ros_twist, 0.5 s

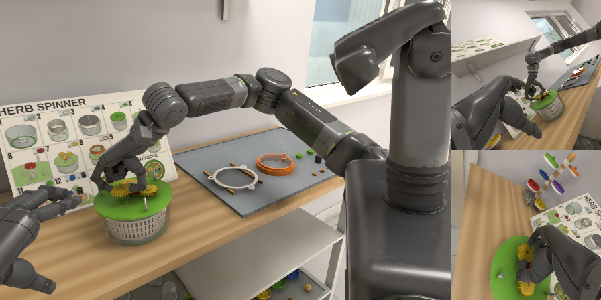R 577 -60 117, 0 0 -100, 94 33 0, 21, tips 17 22 106, 17 71 108, 7 45 63, -10 42 56, -22 42 51. L 503 158 181, 15 -75 -64, -12 63 -77, 96, tips 15 12 123, 21 -106 124, 4 -106 125, -13 -107 122, -28 -104 102. Base. Camera 182 385 467, 30 -86 -40, -94 -34 2

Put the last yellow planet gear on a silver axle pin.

right_twist: {linear: {x: 0.000, y: -0.003, z: -0.004}, angular: {x: 0.00, y: 0.00, z: 0.00}}
right_gripper: {position: 0.006}
right_thumb: {thumb_x: 0.000, thumb_y: 0.000, thumb_z: 0.000}
right_index: {index_x: 0.000, index_y: 0.000, index_z: 0.000}
right_middle: {middle_x: 0.000, middle_y: 0.000, middle_z: 0.000}
right_ring: {ring_x: 0.000, ring_y: 0.000, ring_z: 0.000}
right_little: {little_x: 0.000, little_y: 0.000, little_z: 0.000}
left_twist: {linear: {x: 0.000, y: 0.000, z: 0.000}, angular: {x: 0.00, y: 0.00, z: 0.00}}
left_gripper: {position: 0.096}
left_thumb: {thumb_x: 0.000, thumb_y: 0.000, thumb_z: 0.000}
left_index: {index_x: 0.000, index_y: 0.000, index_z: 0.000}
left_middle: {middle_x: 0.000, middle_y: 0.000, middle_z: 0.000}
left_ring: {ring_x: 0.000, ring_y: 0.000, ring_z: 0.000}
left_little: {little_x: 0.000, little_y: 0.000, little_z: 0.000}
cmd_vel: {linear: {x: 0.000, y: 0.000}, angular: {z: 0.000}}
